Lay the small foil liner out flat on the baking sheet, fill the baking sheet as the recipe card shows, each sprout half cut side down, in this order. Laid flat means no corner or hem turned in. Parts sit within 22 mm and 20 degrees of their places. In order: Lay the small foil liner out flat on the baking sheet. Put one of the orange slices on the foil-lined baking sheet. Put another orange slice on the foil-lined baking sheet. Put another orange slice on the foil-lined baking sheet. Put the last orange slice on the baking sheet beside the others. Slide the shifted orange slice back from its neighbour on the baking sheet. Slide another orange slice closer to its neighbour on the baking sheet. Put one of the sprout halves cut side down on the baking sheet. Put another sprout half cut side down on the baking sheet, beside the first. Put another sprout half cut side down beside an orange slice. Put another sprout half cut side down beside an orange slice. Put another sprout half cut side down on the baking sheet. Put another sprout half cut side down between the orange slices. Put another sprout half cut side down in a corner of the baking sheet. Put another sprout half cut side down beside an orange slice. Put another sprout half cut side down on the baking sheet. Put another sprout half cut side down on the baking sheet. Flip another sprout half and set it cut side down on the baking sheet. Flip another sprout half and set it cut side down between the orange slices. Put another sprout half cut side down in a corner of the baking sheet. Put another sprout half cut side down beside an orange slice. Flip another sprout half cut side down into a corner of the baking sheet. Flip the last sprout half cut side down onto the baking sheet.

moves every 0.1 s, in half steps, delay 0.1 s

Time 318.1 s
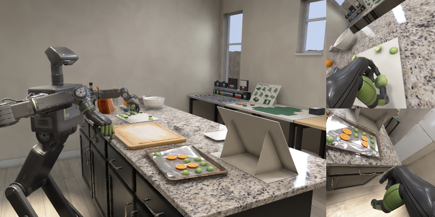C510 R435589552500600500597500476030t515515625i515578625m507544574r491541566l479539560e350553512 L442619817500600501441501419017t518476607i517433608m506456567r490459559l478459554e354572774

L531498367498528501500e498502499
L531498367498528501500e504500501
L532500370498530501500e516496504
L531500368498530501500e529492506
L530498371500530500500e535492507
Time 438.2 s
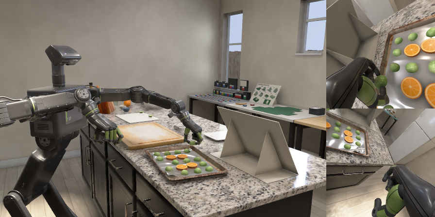C510 R445588527501600500597499475030t516516607i516578608m506544574r490540566l479539560e360547487 L540617614500600500417500556018t517477607i517432608m507456567r490459559l479460554e461556675

hold
L494516502
L492536502
L495554504499500502500
L497556503
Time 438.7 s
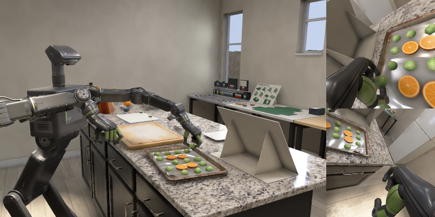C510 R445588527501600500597499475030t516516607i516578608m506544574r490540566l479539560e360547487 L539622614500600500417500556018t517477607i517432608m507456567r490459559l479460554e461558675

L496550501
L496532501t499499499i501504499
L497514503i500501500
Lt500501500i500499500
Lt500504500i500497500
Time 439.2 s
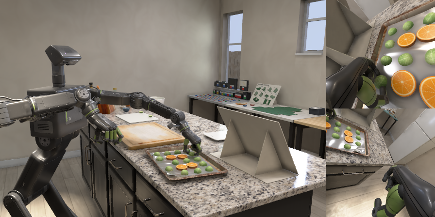C510 R445588527501600500597499475030t516516607i516578608m506544574r490540566l479539560e360547487 L539632614499600500417500556018t517477607i517432608m507456567r490459559l479460554e460565673

L499498502t500506501i500495500
Lt499505500i499493500m500500503r500500502l500500502
Lt499502499i499495499m500500505r500501505l500502503
Lt499500499m500500506
L497494503r500501504l501501503
